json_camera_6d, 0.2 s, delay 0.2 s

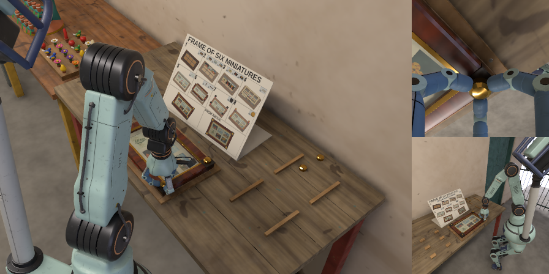R -133 155 1340, -2 72 69, -56 57 -61, 20, tips 0 -19 131, 16 9 132, -16 9 132. Base. Camera 1075, 1 -72 -69
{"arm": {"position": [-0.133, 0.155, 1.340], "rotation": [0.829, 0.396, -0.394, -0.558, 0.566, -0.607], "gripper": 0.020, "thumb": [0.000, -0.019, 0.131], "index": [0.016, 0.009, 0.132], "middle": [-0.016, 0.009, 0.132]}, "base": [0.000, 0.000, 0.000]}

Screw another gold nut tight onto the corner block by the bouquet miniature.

{"arm": {"position": [-0.133, 0.154, 1.339], "rotation": [0.269, 0.670, -0.692, -0.963, 0.177, -0.203], "gripper": 0.006, "thumb": [0.000, -0.009, 0.126], "index": [0.002, 0.001, 0.121], "middle": [-0.001, 0.001, 0.121]}, "base": [0.000, 0.000, 0.000]}
